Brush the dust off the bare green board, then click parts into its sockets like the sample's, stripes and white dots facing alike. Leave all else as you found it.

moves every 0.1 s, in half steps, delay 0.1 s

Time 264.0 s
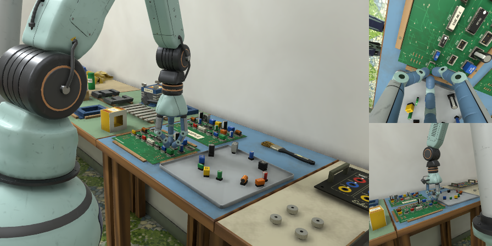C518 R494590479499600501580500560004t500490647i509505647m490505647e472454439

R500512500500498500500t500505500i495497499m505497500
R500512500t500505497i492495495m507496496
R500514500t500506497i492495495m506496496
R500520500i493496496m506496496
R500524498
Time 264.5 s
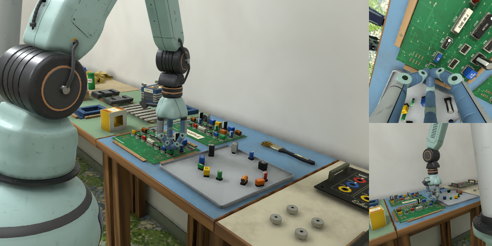C518 R494593479500600501578500562000t500492647i505503646m493503646e473456440

R500530498t500513494i486492492m514493492
R498534498t500527482i469483474m531483475
R498538498t500539467i458477451m542477452
Rt500539465i457476447m542477449
R500538498i458476448
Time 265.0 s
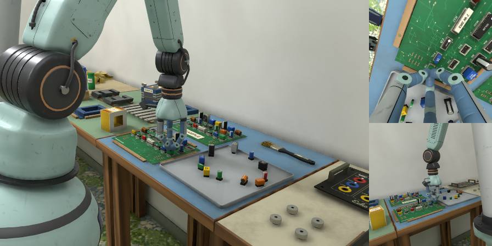C518 R493593479500600501578499562000t500494646i504502645m495502645e474456441

hold
Rt500538467m541477451
Ri458475450
R502528500t500535471i461477456m539478457
R502514500t500520486i475485480m525487480
R504496497498498500500t500500498i498499498m502500498
R507474493500494500500t500492501i508505502m493505502
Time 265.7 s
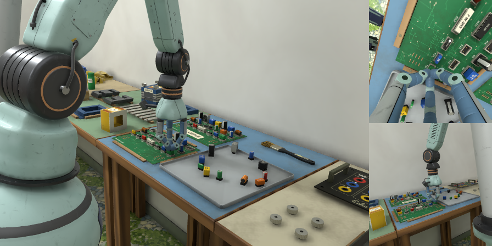C518 R494593479500600500578500563000t500493646i505503645m494502645e473456440

R519462482500484500500t500488500i512507501m489508501
R540466464500466500500t500489500i511507501
R558480451500450500500t500493500
R569490443500440500500
R574496438500436500500
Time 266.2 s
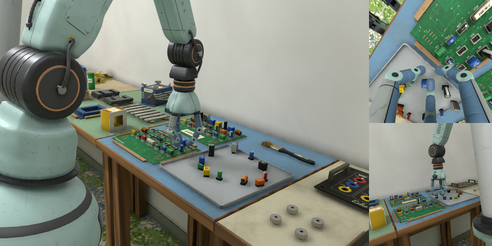C518 R506586469499600501551500586023t500480646i517510646m483510646e475452431

R576500436500434500500
R576502436500434498500m499500500
R574500436500436498500
R572500438498436498500
R574502438498436498500
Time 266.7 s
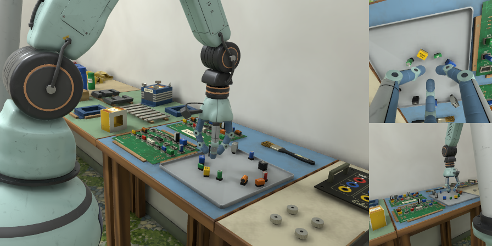C518 R527586452500600501493499600024t500480646i517510646m482510646e483454425

R571506441500438498500
R564510446500442498500
R548516459500456498500
R528522475500474500500
R514520487498486500500
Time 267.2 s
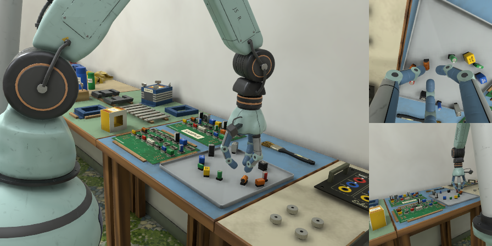C518 R541589439500600501450499587024t500480646i517510646m482510646e491458421

hold
R502502500500500498500
hold
R500500500
R498506502
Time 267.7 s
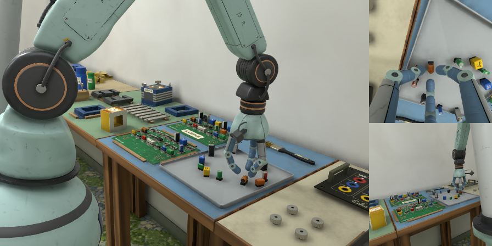C518 R542590439500600500448500586024t500480646i517510646m482510646e492459421

R499514504
R500522502
R500524502
R500518500
R500508500
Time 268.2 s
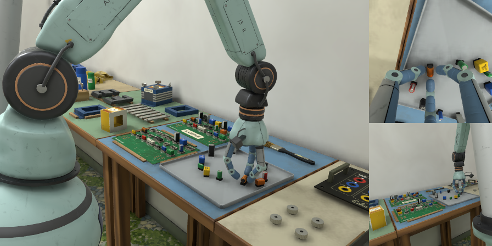C518 R542595439500600500448500586024t500480646i517510646m482510646e495462423

R500502500
Rt500505500i496497500m504498500
hold
Rt500505500m504498500
Rt500505500i496498500m504498500
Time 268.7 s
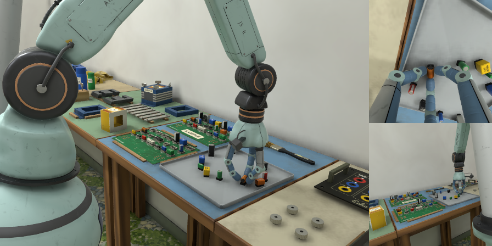C518 R542596439500600500448500586016t500484647i514508647m486508646e495462423

R500502500t500499500i499500500m504498500
Rt500499500m504498500
Rt500502499i498498499m501499499
R500500500t500507498i493496497m505497497
Rt500510496i489493494m508495495
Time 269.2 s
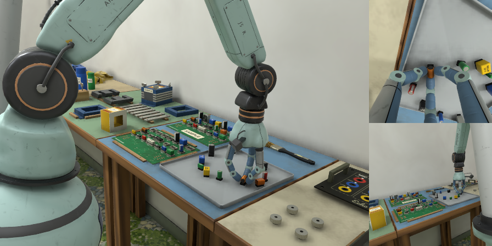C518 R542596439500600500448500586013t500485647i513508647m489506646e496462423

Rt500510495i488492493m510494494
Rt500509496
Rm509495495
hold
hold
